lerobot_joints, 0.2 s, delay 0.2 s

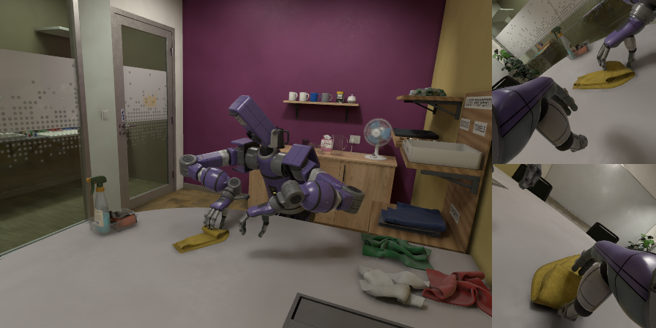R joints 120 28 -109 135 13 -91 104, 473 5 37, 36 7 -93, 91 18 37, 64, tips 15 8 125, 21 87 125, 4 87 125, -13 89 122. L joints 86 72 -41 107 105 -61 -32, 518 252 114, 10 -15 -98, -54 83 -18, 47, tips 15 -16 125, 21 -78 126, 4 -78 126, -12 -79 121. Torso joints 267. Base. Camera 1330 910 617, -74 -64 -22, -66 75 4
{"right_j1.pos": 120.0, "right_j2.pos": 28.4, "right_j3.pos": -108.8, "right_j4.pos": 135.1, "right_j5.pos": 13.0, "right_j6.pos": -91.0, "right_j7.pos": 103.8, "right_grip.pos": 67, "right_thumb_x.pos": 15.3, "right_thumb_y.pos": 7.7, "right_thumb_z.pos": 124.7, "right_index_x.pos": 21.1, "right_index_y.pos": 86.8, "right_index_z.pos": 125.5, "right_middle_x.pos": 3.8, "right_middle_y.pos": 87.4, "right_middle_z.pos": 125.2, "right_ring_x.pos": -12.8, "right_ring_y.pos": 89.0, "right_ring_z.pos": 121.7, "left_j1.pos": 85.7, "left_j2.pos": 72.4, "left_j3.pos": -41.1, "left_j4.pos": 106.7, "left_j5.pos": 105.4, "left_j6.pos": -61.3, "left_j7.pos": -32.3, "left_grip.pos": 49, "left_thumb_x.pos": 15.2, "left_thumb_y.pos": -16.1, "left_thumb_z.pos": 124.6, "left_index_x.pos": 20.9, "left_index_y.pos": -78.0, "left_index_z.pos": 125.7, "left_middle_x.pos": 4.0, "left_middle_y.pos": -77.7, "left_middle_z.pos": 125.5, "left_ring_x.pos": -12.3, "left_ring_y.pos": -78.7, "left_ring_z.pos": 121.3, "t1.pos": 267.3, "forward.pos": 0.0, "left.pos": 0.0, "turn_left.pos": 0.0}

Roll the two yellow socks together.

{"right_j1.pos": 117.6, "right_j2.pos": 28.3, "right_j3.pos": -113.7, "right_j4.pos": 136.3, "right_j5.pos": 0.8, "right_j6.pos": -92.9, "right_j7.pos": 105.9, "right_grip.pos": 64, "right_thumb_x.pos": 15.2, "right_thumb_y.pos": 7.1, "right_thumb_z.pos": 123.7, "right_index_x.pos": 21.1, "right_index_y.pos": 85.0, "right_index_z.pos": 125.5, "right_middle_x.pos": 3.8, "right_middle_y.pos": 85.4, "right_middle_z.pos": 125.2, "right_ring_x.pos": -12.8, "right_ring_y.pos": 85.9, "right_ring_z.pos": 121.7, "left_j1.pos": 85.7, "left_j2.pos": 72.4, "left_j3.pos": -41.1, "left_j4.pos": 106.6, "left_j5.pos": 105.4, "left_j6.pos": -61.3, "left_j7.pos": -32.3, "left_grip.pos": 48, "left_thumb_x.pos": 15.4, "left_thumb_y.pos": -16.1, "left_thumb_z.pos": 124.7, "left_index_x.pos": 20.9, "left_index_y.pos": -77.4, "left_index_z.pos": 125.2, "left_middle_x.pos": 4.0, "left_middle_y.pos": -77.6, "left_middle_z.pos": 125.0, "left_ring_x.pos": -12.3, "left_ring_y.pos": -78.9, "left_ring_z.pos": 121.3, "t1.pos": 267.4, "forward.pos": 0.0, "left.pos": 0.0, "turn_left.pos": 0.0}
